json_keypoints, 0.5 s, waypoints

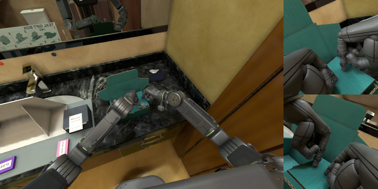R 539 -95 85, 22 50 -84, 77 44 46, 0, tips 17 37 67, 14 42 105, 5 37 62, -9 34 56, -18 32 50. L 530 -60 85, 19 -35 -92, -98 4 -21, 0, tips 18 -37 68, 14 -40 105, 5 -37 63, -8 -34 56, -19 -33 50. Base. Head -10 51. Camera 128 -14 638, 62 -11 -78, -17 -98 0
{"right": {"points": [513.5, -154.8, 185.4, 531.6, -99.4, 80.1, 547.0, -90.6, 89.3], "thumb": [17.2, 36.8, 67.4], "index": [14.2, 41.7, 105.1], "middle": [5.3, 36.7, 62.0], "ring": [-8.6, 34.1, 56.0], "little": [-18.5, 32.4, 50.3]}, "left": {"points": [507.7, -18.4, 195.1, 520.3, -59.8, 82.8, 539.8, -60.7, 87.1], "thumb": [17.7, -36.7, 67.7], "index": [14.5, -39.8, 104.5], "middle": [5.2, -36.9, 62.9], "ring": [-8.1, -33.7, 55.5], "little": [-18.9, -32.8, 50.2]}, "base": [0.0, 0.0, 0.000], "head": [-0.175, 0.891]}

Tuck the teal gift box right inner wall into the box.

{"right": {"points": [515.2, -155.3, 184.4, 532.7, -100.0, 78.9, 548.2, -91.1, 88.0], "thumb": [17.2, 36.9, 67.4], "index": [14.2, 39.7, 104.1], "middle": [5.2, 36.1, 62.6], "ring": [-8.0, 34.0, 56.8], "little": [-18.4, 32.3, 50.3]}, "left": {"points": [510.0, -21.9, 175.8, 521.9, -62.0, 62.8, 541.4, -63.1, 67.0], "thumb": [18.1, -37.4, 67.5], "index": [14.4, -40.2, 105.5], "middle": [5.0, -36.4, 63.0], "ring": [-7.9, -33.6, 55.6], "little": [-18.7, -32.8, 50.9]}, "base": [-0.2, 0.1, 0.000]}
